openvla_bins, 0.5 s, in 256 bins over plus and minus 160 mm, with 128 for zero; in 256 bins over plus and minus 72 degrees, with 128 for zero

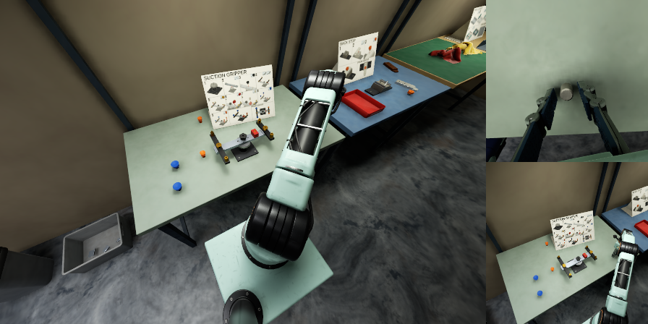R 364 -158 948, 0 58 82, 78 -52 36, 40. Base. Head -27 55. Camera 719, 0 -57 -82

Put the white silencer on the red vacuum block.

128 128 128 128 128 128 2 128 128 128 128 128
